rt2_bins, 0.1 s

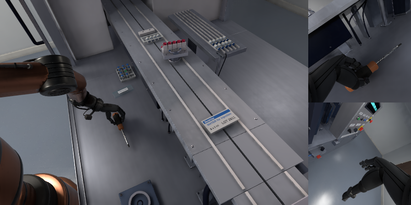R 501 21 1164, 0 0 -100, 100 0 0, 81, tips 13 -10 103, 18 89 104, 3 90 105, -11 90 102. L -129 573 755, 32 8 -94, -2 -100 -8, 26, tips 12 -19 104, 17 -58 105, 3 -58 105, -11 -56 102. Camera 434 595 1476, -63 19 -76, 38 92 -8

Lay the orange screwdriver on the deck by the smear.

0 128 128 128 128 128 128 0 128 128 128 128 128 128 128 128 128 128 128 128 128 128 127 128 128 128 219 128 128 128 128 128 128 128 128 128 128 128 128
